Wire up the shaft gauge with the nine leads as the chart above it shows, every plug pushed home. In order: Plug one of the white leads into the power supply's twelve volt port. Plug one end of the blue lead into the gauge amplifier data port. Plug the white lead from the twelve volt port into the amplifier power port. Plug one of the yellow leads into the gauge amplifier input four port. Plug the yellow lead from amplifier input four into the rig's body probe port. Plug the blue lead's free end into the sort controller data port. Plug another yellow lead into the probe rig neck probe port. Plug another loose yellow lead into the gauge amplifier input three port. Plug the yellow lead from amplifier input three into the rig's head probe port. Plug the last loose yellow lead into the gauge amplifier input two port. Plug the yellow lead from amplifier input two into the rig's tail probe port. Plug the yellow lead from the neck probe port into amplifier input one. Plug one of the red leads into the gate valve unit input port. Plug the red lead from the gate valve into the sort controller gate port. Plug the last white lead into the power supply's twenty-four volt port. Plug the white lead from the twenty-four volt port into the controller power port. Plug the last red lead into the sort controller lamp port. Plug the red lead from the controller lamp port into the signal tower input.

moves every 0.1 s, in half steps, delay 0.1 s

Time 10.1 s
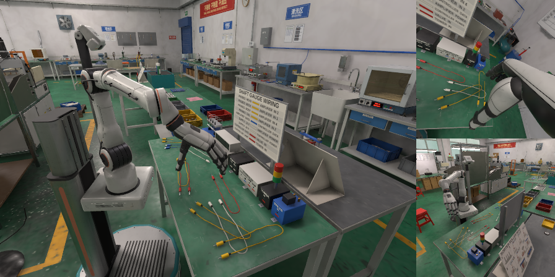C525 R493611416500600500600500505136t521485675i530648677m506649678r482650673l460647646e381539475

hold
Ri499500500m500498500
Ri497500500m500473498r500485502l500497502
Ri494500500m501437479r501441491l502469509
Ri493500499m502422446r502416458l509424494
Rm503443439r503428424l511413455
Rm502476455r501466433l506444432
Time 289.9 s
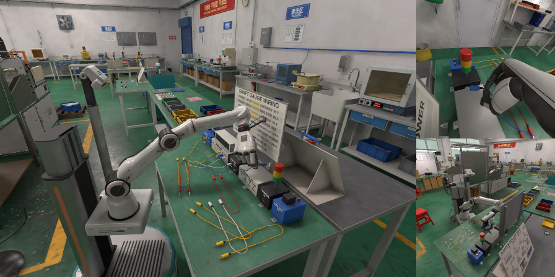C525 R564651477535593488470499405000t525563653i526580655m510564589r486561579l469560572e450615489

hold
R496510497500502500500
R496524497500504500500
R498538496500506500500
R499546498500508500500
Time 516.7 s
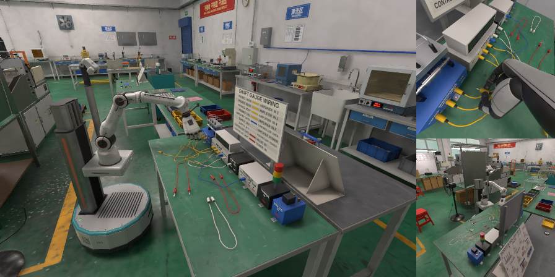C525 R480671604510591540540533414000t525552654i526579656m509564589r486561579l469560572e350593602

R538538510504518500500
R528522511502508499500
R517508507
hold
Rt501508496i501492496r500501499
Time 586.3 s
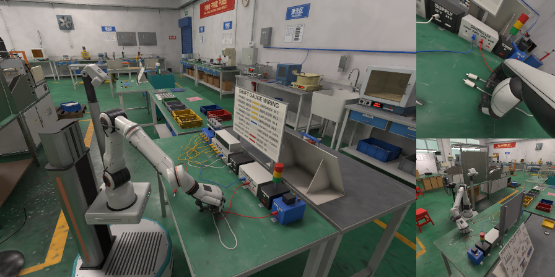C525 R504687439504599512598494518003t524549654i525584657m509562605r486557594l470555584e392584474

Rt500502500i501495500
Rt500503501i501495500
Rt500503501i501495500
Rt500503501i500495500
Rt500504500i500496500
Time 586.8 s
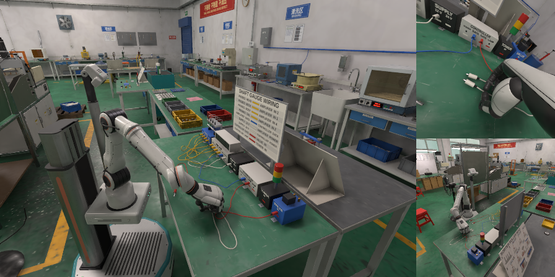C525 R504687439504599512598494518000t525553655i527576657m509562605r486557594l470555584e392584474

Rt500504500
Rt500504500i501495499
Rt500504500
Rt500504500
Rt500503498i500496497
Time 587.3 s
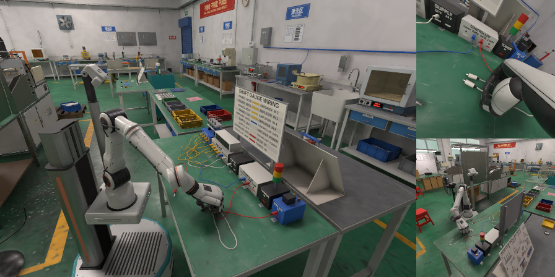C525 R504687439504599512598494518000t525556655i527575658m509562605r486557594l470555584e392584474

Rt500508496i501491495m500500496r500501497l500501497
Rt501512493i502487492r500500496l501500496
Rt502514493i503486491m500500495r500500496l501501496
Rm500500495r500500496l501501496
Rr500500496
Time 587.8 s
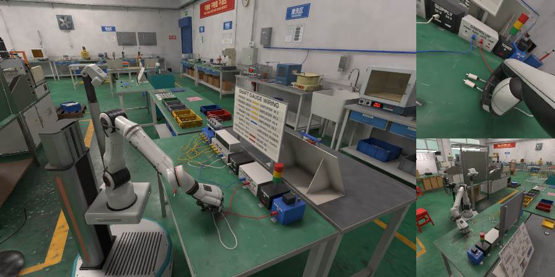C525 R504687439504599512598494518000t525557655i526574657m509562601r486557589l470556580e392584474

Rm500500496r500501496l500501497
Rt501513493m500500496r500501496l500501497
Rm500500496r500501496l500501497
Rm500500496r499501496l500501497
Rm500500496r499501497l500501497
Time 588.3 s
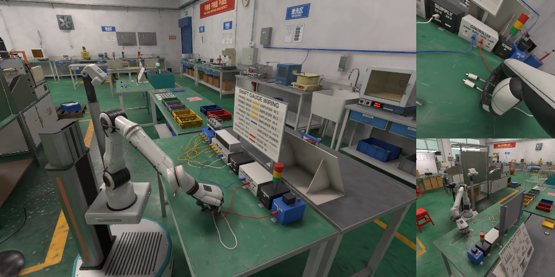C525 R504687439504599512598494518000t525557655i527574657m509562594r486558583l470558575e392584474

R496494497500502500500m500501496r499501497
R490486494500504500500r500502498l500501498
R481484485499506498500m500502498
R470486475500508500500m500501499r500502499
R462492470500510500500t501509495i502490494r499502499
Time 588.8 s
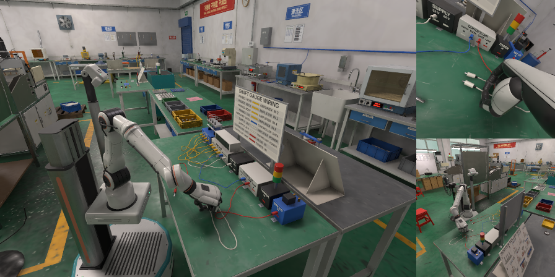C525 R501684435505599511599493514000t525557655i527574657m509564589r486560580l469560572e389583475

R460496469500510500500t500506497i501493496
R463498471500510500500t500507497i501492496
R467500474501508502500t500506497i500493496
R477500480499506503500t500508496i501492495
R485500487498504501500t500507496
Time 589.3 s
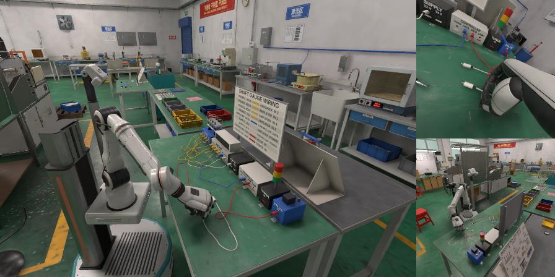C525 R492684428506599511600493506000t525556655i527574658m509564589r485561579l469560572e384582477

R489500492i501493496
Rt500506497
hold
hold
Rt500505497i501495496m500500501r500500501l501499501
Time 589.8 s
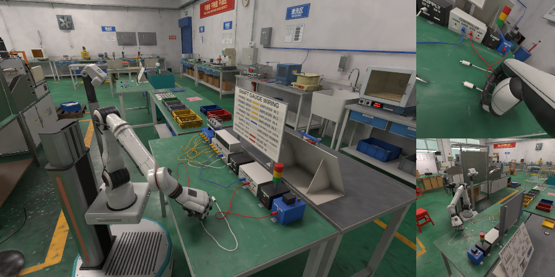C525 R490684427506599511600493505000t525556655i527574658m509564589r485561579l469560572e383582477

Rt500498499i500503498m500497505r500499502l502497504
Rt499491500i498511499m500498513r500497508l501498507
Rt500489500i498513499m500499509r500497512l501498507
Ri498511501m500500505l500499505
Rm500500503r500499507
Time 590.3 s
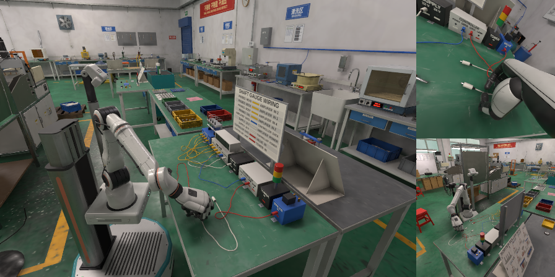C525 R490684427506599511600493505007t525546655i525587656m509562599r486557591l469557580e383582477

Rm500500503l500500502
Rm500500503l500500502
Rm500500503l501500502
Rm499500503l501500502
R498484501
R501460502501498502500l500499502
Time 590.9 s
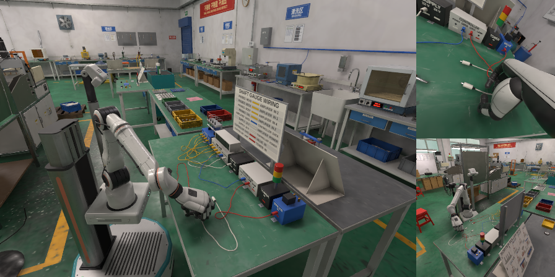C525 R490684427506599511600493505009t525545654i525589657m509561604r486557594l470556583e383582477

R512436510505492502500
R529422526512480505500
R551432544515472508500l501500500
R571458561516470510500l501500500
R576486567515472513500
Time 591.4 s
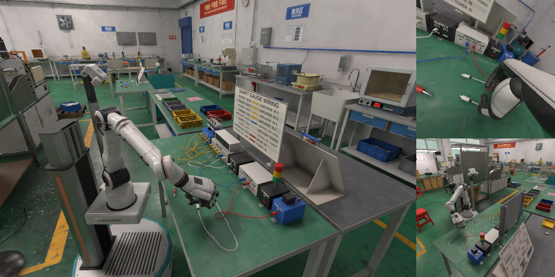C525 R498667434500598519598496520009t525545654i525589657m508561605r486557594l470555584e391584473

R565502559513476509500
R548512543512482505500
R529520526508488503500
R514518515505492502500
R503508505
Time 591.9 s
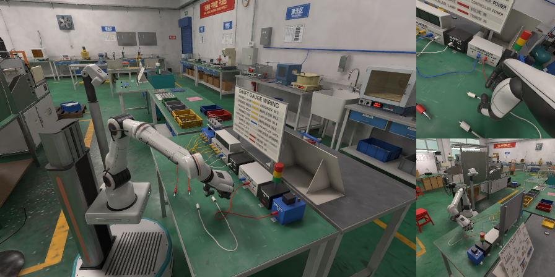C525 R511670446488596526593501537009t525545654i525589657m508561605r486557594l470555584e405589467

R498500501
hold
hold
R495508507
R492518515
